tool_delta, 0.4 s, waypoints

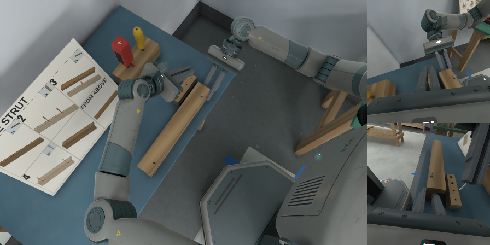R 76 982 421, -45 61 -65, -83 0 56, 18. L 14 891 468, 60 59 55, 68 0 -73, 6. Base. Camera 1002, 0 95 31, 100 0 0

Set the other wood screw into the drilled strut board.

R500500501500502500482 L438545368508499494494 B500500500
